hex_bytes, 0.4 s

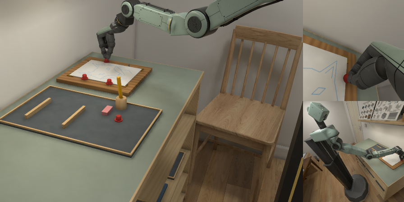R -172 557 1523, -1 100 0, -78 -1 62, 0, tips 19 47 148, 22 61 150, 8 52 85, -13 49 75. Camera 616, 3 46 89, 100 -6 0

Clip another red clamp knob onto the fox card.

8027F8775800800800FFF7FF8177F98027E97F880080080080080680F
